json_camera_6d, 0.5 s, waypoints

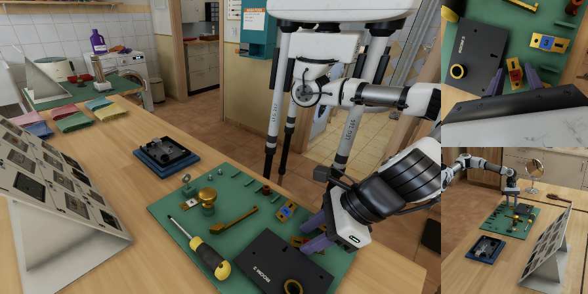R 182 190 461, -47 66 58, 30 -51 81, 43. Base. Camera 435, -1 -85 -52
{"arm": {"position": [0.182, 0.190, 0.461], "rotation": [-0.832, -0.553, -0.042, 0.296, -0.506, 0.810], "gripper": 0.043}, "base": [0.000, 0.000, 0.000]}

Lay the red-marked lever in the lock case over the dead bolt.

{"arm": {"position": [0.182, 0.196, 0.465], "rotation": [-0.832, -0.553, -0.041, 0.296, -0.505, 0.811], "gripper": 0.003}, "base": [0.000, 0.000, 0.000]}
